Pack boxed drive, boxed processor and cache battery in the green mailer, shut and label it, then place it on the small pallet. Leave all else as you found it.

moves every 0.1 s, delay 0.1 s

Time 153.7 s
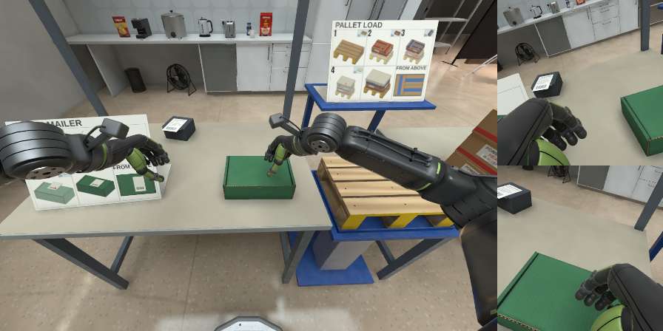C543 R521594352458591497501504600057t515511625i521582625m504583626r488583621l473583611e611567293 L446581334537591516515511402042t515482624i521425625m504425625r487424621l473422610e372540253 E500543

R541484478505503499500
R541483478504503499500
R541483477504504498500
R541483478505504498500
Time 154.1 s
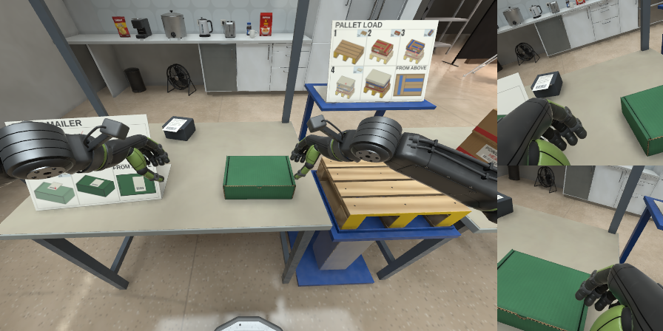C544 R539587343459591506507496600057t515511625i521582625m504583626r488583621l473585609e624563277 L446581334537591516515511402042t515482624i521425625m504425625r487424621l473422610e372540253 E500543

R541483478505504499500
R538484480504504499500
R523490487502502499500
R507496495
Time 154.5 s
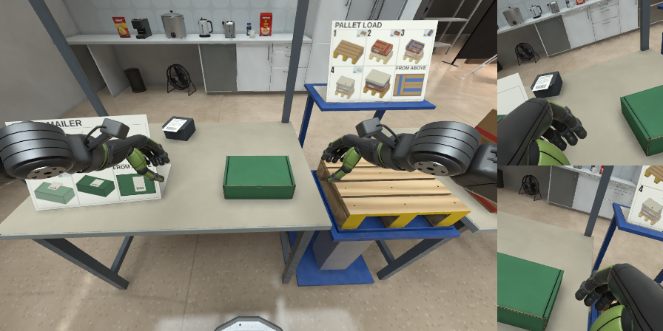C543 R556581336462591515513489599057t515511625i521582625m504583626r488583621l473585609e633558260 L446581334537591516515511402042t515482624i521425625m504425625r487424621l473422610e372540254 E500543

R500500500500500500500
hold
hold
B500500501
